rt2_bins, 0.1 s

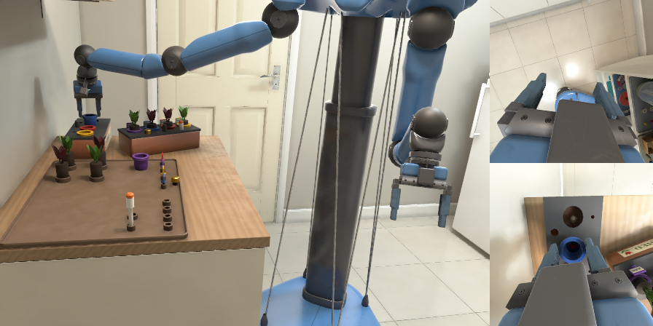R 202 -893 124, -22 -21 -95, -71 70 1, 53. L 410 273 77, 37 7 -93, 17 -99 -1, 94. Base. Camera 1378 248 495, -87 -37 -33, -41 91 5

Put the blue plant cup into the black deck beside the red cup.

0 128 128 123 128 128 128 123 128 128 128 128 128 128 0 128 128 128
